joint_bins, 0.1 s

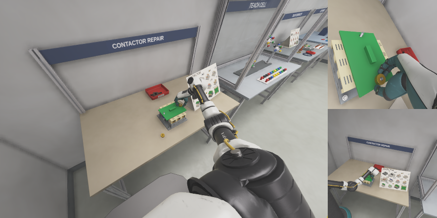R joints 34 40 63 64 -82 -57, 519 -483 115, 0 -1 -100, 76 65 0, 29, tips 15 25 124, 24 69 126, 6 69 125, -10 40 62, -21 40 56. Torso joints 455. Base. Head -32 46. Camera 60 -48 708, 59 -36 -72, -52 -85 0

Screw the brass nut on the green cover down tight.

128 128 128 128 128 128 76 128 128 128 128 128 128 128 128 128 128 128 128 128 128 128 128 128 128 128 128 128
